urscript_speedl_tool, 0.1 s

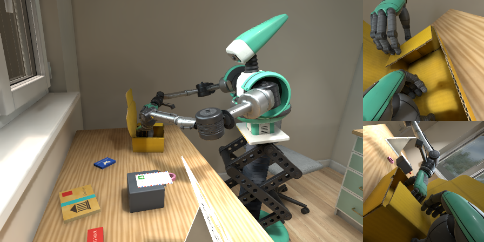R -177 408 1195, -35 81 -47, 1 -50 -87, 57, tips 15 11 124, 21 83 126, 4 83 125, -12 84 122, -27 85 109. L -153 478 1061, 0 100 1, 34 1 -94, 44, tips 15 -17 124, 21 -76 125, 4 -76 125, -12 -77 122, -27 -79 109. Base. Camera 495, 1 31 95, 100 -5 0

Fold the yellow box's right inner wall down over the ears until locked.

speedl(in_tool([0.039, -0.019, 0.050, 0.39, -0.60, -0.09]), a=5) # right
rq_move(103) # right
set_thumb([0.000, 0.000, 0.000]) # right
set_index([0.000, 0.000, 0.000]) # right
set_middle([0.000, 0.000, 0.000]) # right
set_ring([0.000, 0.000, 0.000]) # right
set_little([0.000, 0.000, 0.000]) # right
speedl(in_tool([0.000, 0.000, 0.000, 0.00, 0.00, 0.00]), a=5) # left
rq_move(136) # left
set_thumb([0.000, 0.000, 0.000]) # left
set_index([0.000, 0.000, 0.000]) # left
set_middle([0.000, 0.000, 0.000]) # left
set_ring([0.000, 0.000, 0.000]) # left
set_little([0.000, 0.000, 0.000]) # left
set_base([0.000, 0.000, 0.00])
